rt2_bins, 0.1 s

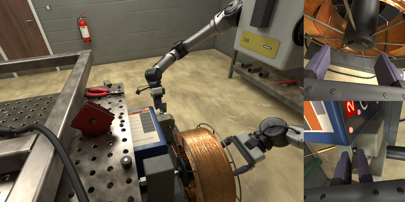R 507 -134 793, 0 42 -91, 0 -91 -42, 15. L 373 310 840, 80 -7 -60, 8 -97 22, 84. Base. Camera 669 604 1343, -14 -81 -57, -97 22 -7

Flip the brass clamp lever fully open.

0 128 126 126 143 127 129 235 129 127 126 126 115 130 27 128 128 128
